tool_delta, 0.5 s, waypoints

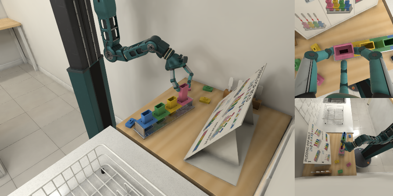R 139 518 797, 24 86 -46, -97 26 -3, 42, tips 0 -33 152, 29 17 152, -19 11 149. Base. Camera 1549, -3 59 81, 100 5 0

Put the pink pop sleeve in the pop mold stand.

R483510533500500501485t500509497i489493497m500500500 B500500499
